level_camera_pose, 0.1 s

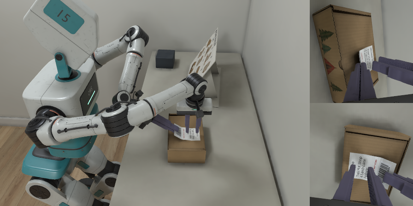R 129 783 884, 2 98 20, -100 0 6, 28. L 59 795 899, 82 58 -5, 58 -82 -3, 0. Base. Camera 893, -2 59 81, 100 3 0
R532696471502598520400500506028 L515699475582558495558418497000 B500500500

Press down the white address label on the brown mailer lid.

R532699472501598520400500506028 L515699475581558495558418497016
